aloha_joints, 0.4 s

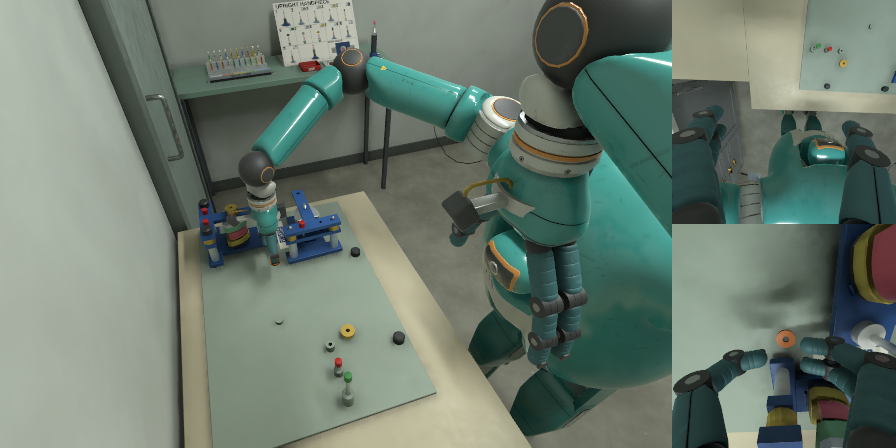R joints 110 74 -108 89 106 -65 123, 531 -337 49, 0 0 -100, 0 -100 0, 32, tips 0 -25 129, 12 24 131, -12 24 131. L joints 128 66 -54 106 -51 115 -7, 343 146 406, 0 0 -100, 0 -100 0, 126, tips 0 75 145, 12 -74 147, -12 -74 147. Torso joints 443. Base. Camera 565 336 707, -21 -72 -66, -95 30 -2
[2.236, 1.147, -0.947, 1.854, -0.892, 2.014, -0.114, 1.00, 0.000, 0.075, 0.145, 0.012, -0.074, 0.147, -0.012, -0.074, 0.147, 1.919, 1.285, -1.888, 1.557, 1.857, -1.135, 2.139, 0.25, 0.000, -0.025, 0.129, 0.012, 0.024, 0.131, -0.012, 0.024, 0.131, 0.443, 0.000, 0.000, 0.000]

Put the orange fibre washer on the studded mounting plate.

[2.235, 1.146, -0.947, 1.853, -0.892, 2.014, -0.115, 1.00, 0.000, 0.075, 0.145, 0.012, -0.074, 0.147, -0.012, -0.074, 0.147, 1.896, 1.278, -1.889, 1.551, 1.848, -1.115, 2.137, 0.25, 0.000, -0.025, 0.129, 0.012, 0.024, 0.131, -0.012, 0.024, 0.131, 0.443, 0.000, 0.000, 0.000]
